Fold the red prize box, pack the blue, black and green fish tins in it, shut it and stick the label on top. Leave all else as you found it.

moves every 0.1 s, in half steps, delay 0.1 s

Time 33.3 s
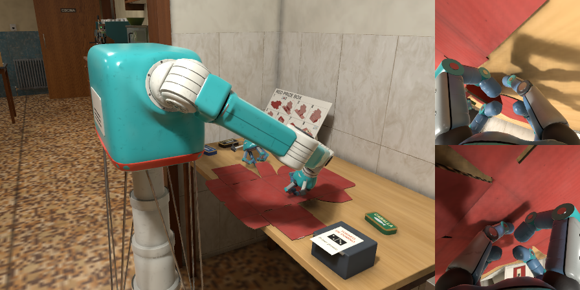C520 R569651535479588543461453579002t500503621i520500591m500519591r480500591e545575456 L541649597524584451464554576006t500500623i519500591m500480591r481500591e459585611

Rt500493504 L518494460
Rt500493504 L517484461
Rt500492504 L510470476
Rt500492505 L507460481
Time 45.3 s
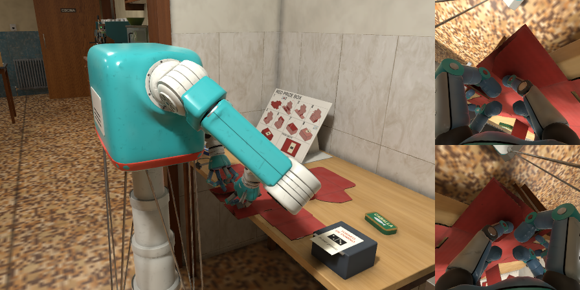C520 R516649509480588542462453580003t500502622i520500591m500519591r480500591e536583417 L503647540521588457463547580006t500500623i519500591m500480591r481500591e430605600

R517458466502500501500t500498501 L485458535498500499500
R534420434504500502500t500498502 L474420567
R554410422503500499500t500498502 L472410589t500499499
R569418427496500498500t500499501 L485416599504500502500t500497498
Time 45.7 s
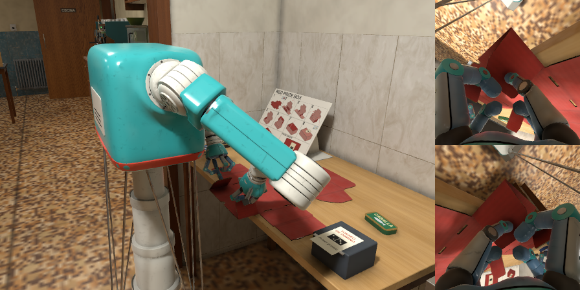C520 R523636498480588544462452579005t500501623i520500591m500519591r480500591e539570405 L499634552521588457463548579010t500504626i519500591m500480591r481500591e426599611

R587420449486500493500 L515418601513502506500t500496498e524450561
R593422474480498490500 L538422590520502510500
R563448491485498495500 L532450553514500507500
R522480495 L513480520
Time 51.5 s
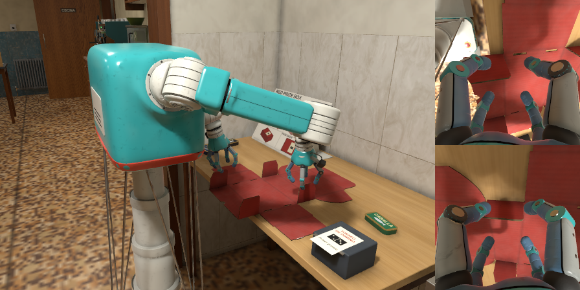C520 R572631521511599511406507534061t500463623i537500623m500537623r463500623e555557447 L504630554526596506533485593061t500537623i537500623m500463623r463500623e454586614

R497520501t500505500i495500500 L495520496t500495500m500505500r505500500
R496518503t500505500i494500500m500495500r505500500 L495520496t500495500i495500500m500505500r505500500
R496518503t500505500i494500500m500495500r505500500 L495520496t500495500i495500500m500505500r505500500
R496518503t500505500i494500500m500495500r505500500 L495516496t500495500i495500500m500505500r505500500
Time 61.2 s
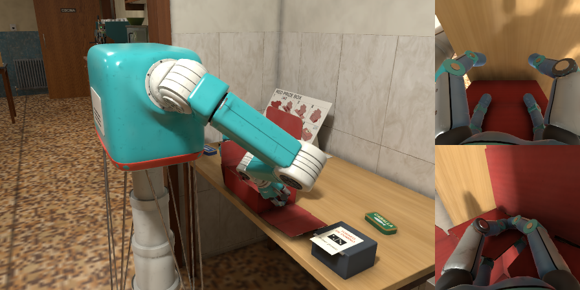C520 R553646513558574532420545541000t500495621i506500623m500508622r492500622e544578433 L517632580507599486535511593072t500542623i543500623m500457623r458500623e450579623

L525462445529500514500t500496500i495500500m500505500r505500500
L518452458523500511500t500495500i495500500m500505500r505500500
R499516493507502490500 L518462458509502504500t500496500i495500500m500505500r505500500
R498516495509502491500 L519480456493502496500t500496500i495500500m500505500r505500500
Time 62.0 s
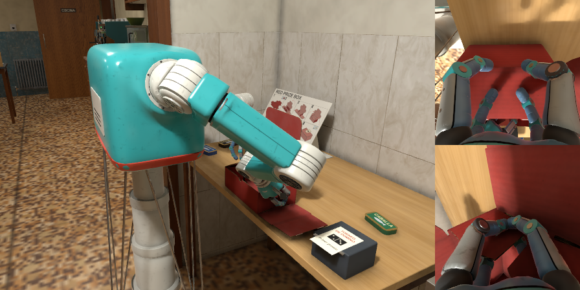C520 R553646513559575532421545541000t500495621i506500623m500508622r492500622e544578433 L524628563509598481535515592047t500532623i532500623m500472623r474500623e461580615

L506546496504500502500t500495500i495500500m500504501r504500501
L510550498522500511500t500495500i495500500m500505500r504500500
L516550499529500514500t500501500i500500499m500505500r505500500
L516554499527500513500i500500499m500506500r500500501
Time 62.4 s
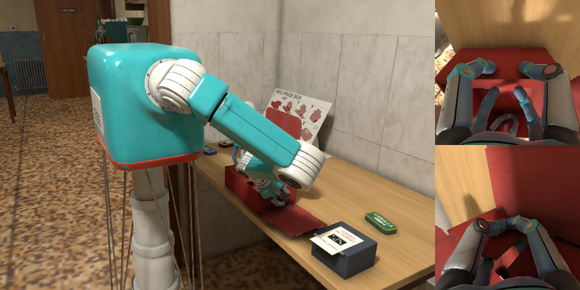C520 R553646513558575532421545541000t500495621i506500623m500508622r492500622e544578433 L526636563504600493535505594040t500530624i530500623m500476623r478500622e466581609

L515546501519500498500m500505500r498500501
L513534504513500482500i500500501m500503500
L512522508512500475500t500486496i482500495m500516493r516500493
L509514509512500475500t500475489i466500484m500531481r531500481
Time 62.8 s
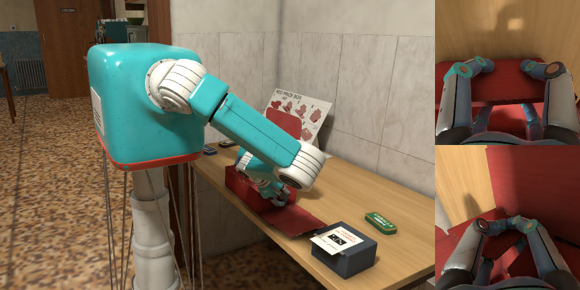C520 R553646513559575532421545542000t500495621i506500623m500508622r492500622e544578433 L530643564515599507534488593037t500529623i530500623m500479623r481500622e467582606

L505510509511500474500t500468483i457500472m500539468r538500470
L502510510511500474500i460500473m500536471r533500474
L500504504510502476500t500478487i467500478m500524481r524500482
L499500506508500479500r523500483
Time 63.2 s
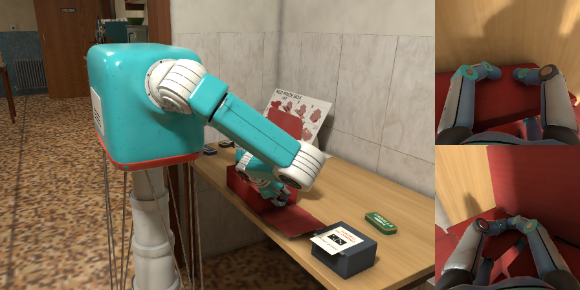C520 R553646513559575531421545542001t500495621i506500623m500509622r492500622e544578433 L530643565531594514532475592011t500519620i520500619m500494616r494500616e463584608

Lt500479487
Lr524500481
hold
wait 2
R496506498506498492500t500514491i477500484m500479485r521500486
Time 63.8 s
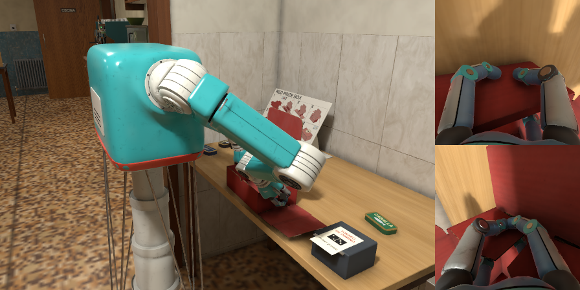C520 R553646513559575531421545542001t500495621i506500623m500509622r492500622e544578433 L530643565533593515531474591011t500519620i520500620m500494617r494500616e462585609

R496496498504496495500t500501500i499500500m500499500r501500500
R498494499t500498500i501500500m500501500r499500500
R498492499503498495500t500498500i503500500m500502500r498500500
R495476496496498509500t500497499i504500499m500503499r497500499
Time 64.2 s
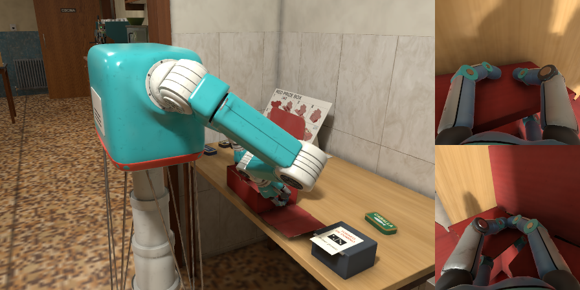C520 R553645512558575532421544542006t500491622i509500624m500511623r489500623e544577432 L530643566533593515531474591011t500519620i520500620m500494617r494500617e462585609

R495452493487498527500t500492499i510500499m500508499r492500499
R495422491479500543500t500481500i520500499m500518499r482500499e530444493
R495402491474500554500t500475501i525500500m500523500r475500500e524450492 L498502504
R491414491472498557500t500473501i528500501m500527501r472500501e522456504 L495502511
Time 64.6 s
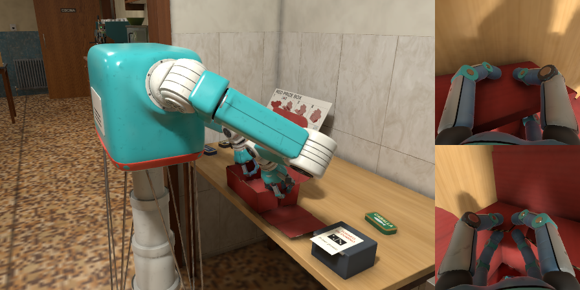C520 R552631511534592521411525537037t500474622i524500623m500525622r475500622e550567430 L530643566534593515531474592011t500519620i520500620m500494617r494500617e461584609

R487436494474498557500t500476501i526500501m500525501r475500501e520462519 L489502522
R490462488480498546500e513472509 L480502541
R494480477488498534500 L472502557501500498500
R504490460497500521500 L467502566499500497500
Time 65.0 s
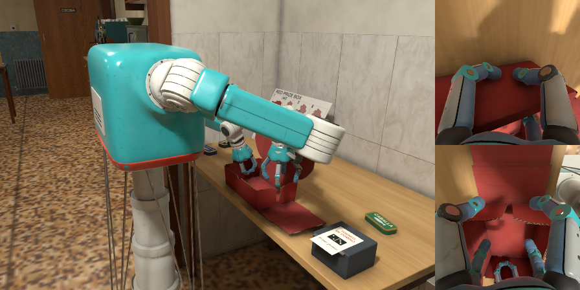C520 R549622507501600507406498534083t500451624i549500624m500548624r452500623e553561432 L527643574534593515530474592011t500519620i520500620m500494617r494500617e457583615

R517492446505500512500 L464502569495500496500
R532494431512500508500 L468502565490500493500
R539498417514500507500 L474502552487502491500
R546518402518500509500 L482504536480502490500
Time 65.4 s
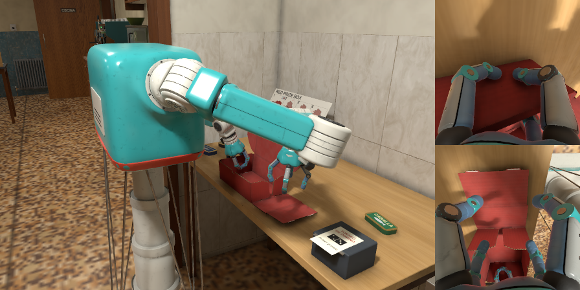C520 R555622493493599514407489534085t500451623i550500624m500550623r451500623e550557415 L521643586537592509529480593011t500519620i520500620m500494617r494500617e445580625

R548540399520500510500 L488504521477500489500m500525478r524500479
R532556431522500509500 L491506513475500488500
R511564478522500509500 L492506512475500488500
R494558517520500510500 L493508510478500489500
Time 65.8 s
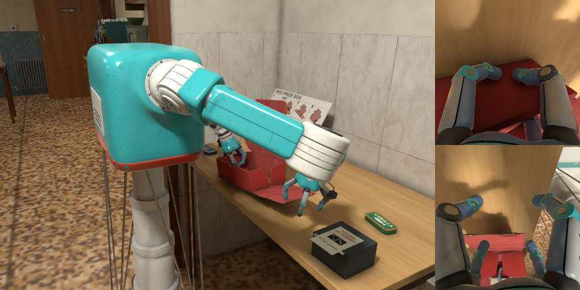C520 R561634480486594531408476531085t500451623i550500624m500550623r451500623e542559400 L520643589545589491528496596011t500518620i520500620m500494617r494500617e436579629

R483546539518500509500 L494508508484500492500
R478524549516500508500
R474504552514500507500 L497506501500500500500
R475482550503500499500 L500506496516500508500
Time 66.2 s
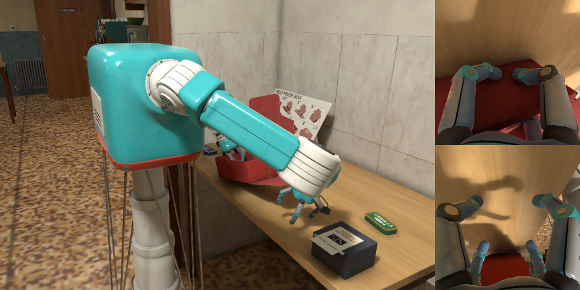C520 R556639490481589541409468528085t500451623i550500624m500550623r451500623e541567404 L520643589547588488528498596011t500519620i519500620m500494617r494500617e433578630

R478468545489500495500 L502504492529500514500
R486472529487502494500 L502504492523500511500
R495486511
hold
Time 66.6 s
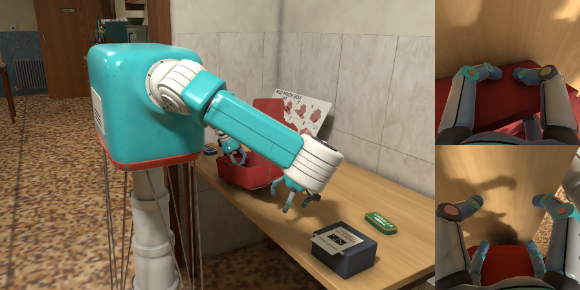C520 R554635495484592536409473530085t500451623i550500624m500550623r451500623e544566409 L520643588541591499528488595012t500519620i519500620m500494617r494500617e439579628

hold
hold
R504500538495494497500t500505500i496500500m500496500r505500500 L498504495513502504500
R504502573487492494500 L500504491526502511500
R487498590477494489500m500496500r505500500 L503504490525502512500
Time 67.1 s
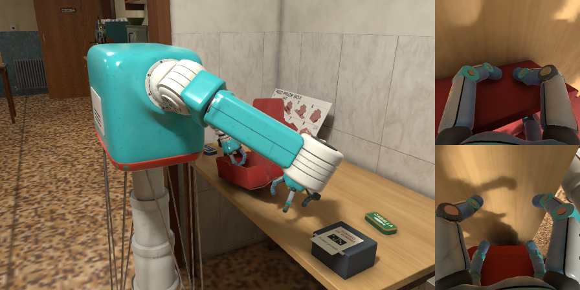C520 R554635500485593533407475528082t500453624i549500624m500548624r452500623e546568417 L520643588540592505529483594012t500519620i519500620m500494617r494500617e443580626

R468490583468498484500t500504500i496500500m500495500r505500500 L501502494520500510500
R461480575466500483500t500504500i496500500m500495500r505500500 L499502497516500508500
R463472566469500482500t500505500i495500500m500495500r505500500 L499502497511500505500
R470460552472500484500t500505500i495500500m500495500r505500500
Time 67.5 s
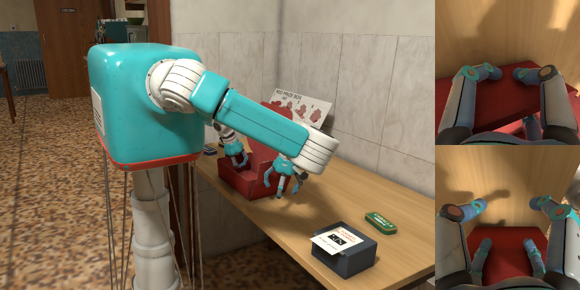C520 R548632518496600509405493531069t500459624i544500624m500542624r459500623e551567442 L521643587533593518530472591012t500519620i519500620m500494617r494500617e449580623

R476452540477500489500t500505500i495500500m500495500r505500500 L498502499503502499500
R480462537489500495500t500505500i495500500m500495500r505500500 L496502500499502497500
R478480540505500503500t500506500i494500500m500494500r505500500 L496500500495502497500
R478502540525500512500t500506500i494500500m500494500r505500500
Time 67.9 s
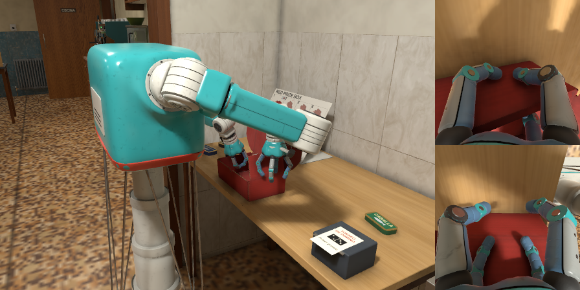C520 R544625526500600500405500531055t500465624i538500624m500534623r466500623e551563455 L521643587534593516530473591012t500519620i519500620m500494617r494500617e448580624

R481518535535500519500t500506500i494500500m500495500r505500500
R486530520531500518500t500506499i494500499m500496500r504500500
R494538508518500509500t500506500i494500500m500497501r503500501
R499546506496500498500t500506500i494500500m500497501r503500501 L500502496499500497500
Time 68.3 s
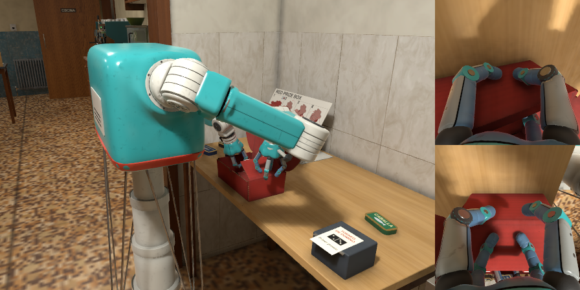C520 R541630532490598520406485530040t500472623i531500623m500526622r473500622e549570449 L521643587534593516531473591012t500519620i519500620m500494617r494500617e448580624

R505552509478500489500t500505500i495500500m500497501r503500501
R509568509469500485500t500505500i494500500r502500502
R513584504470502483500t500505500i494500500m500499503r500500503
R505502503500500500500t500501500i494500500 L504500502500500500500
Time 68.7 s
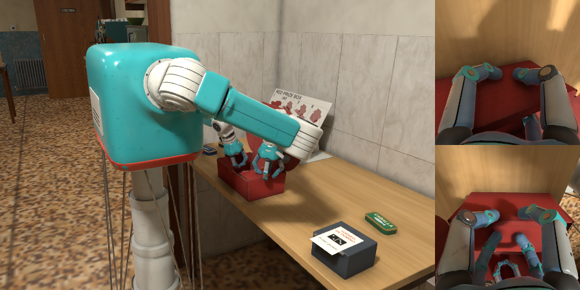C520 R542631535495599512405491530033t500477624i525500623m500523620r481500619e548569456 L521643587534592516530473591012t500519620i519500620m500494617r494500617e448580624

Ri494500500r498500504
R504506502i494500499m500499502r500500502
Ri499500500m500497501r503500501
Ri499500499
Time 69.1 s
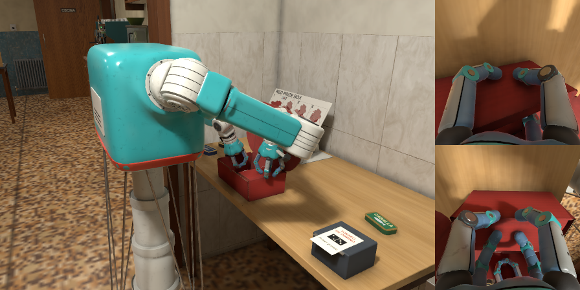C520 R542630535495599512405491530032t500478623i523500624m500523623r480500623e549568457 L521643588534593516530473591012t500519620i519500620m500494618r494500617e448580624

Rt500497500i503500499m500502501r494500501
R501506494499502502500t500490500i511500499m500510500r486500500
R503502490t500491500i512500499m500512500r483500500
R503496486499502502500i508500500m500514501r484500500
R502492483497502501500i502500500m500511501r488500500
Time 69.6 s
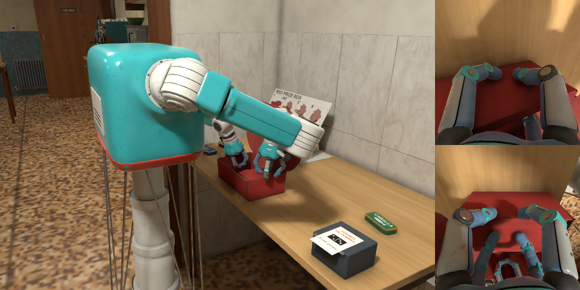C520 R543629534494599512405491531049t500469623i533500623m500531623r467500623e549568455 L521643588534593516530473591012t500519620i519500620m500494617r494500617e448580624

R500490482496500498500m500508500
R500490482495500497500m500505500
R499490484495500497500m500502500r499500500
R498492486496500498500m500499500r502500500
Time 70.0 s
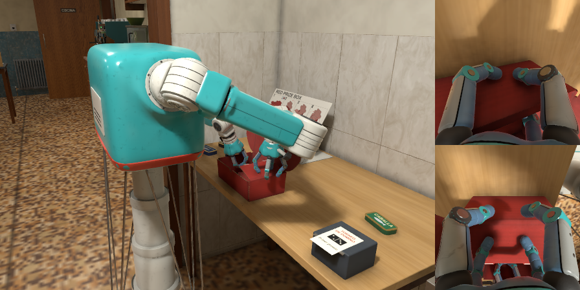C520 R543627530496600509405493532056t500468623i532500623m500537623r460500623e550566454 L521643588534593516530473591012t500519620i519500620m500494617r494500617e448580624

R497494492m500495500r504500500
Rr506500500
R498498499m500496500r506500500
Rr506500500
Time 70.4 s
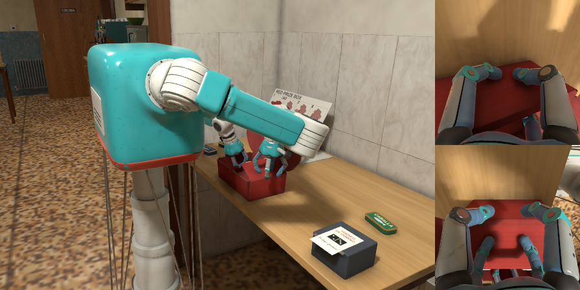C520 R543627529496600508405494532052t500468623i532500623m500534623r464500623e550566453 L521643588534593516530473591012t500519620i519500620m500494617r494500617e448580624

hold
Rm500499500
R499502502m500499501
R496506507r500500501
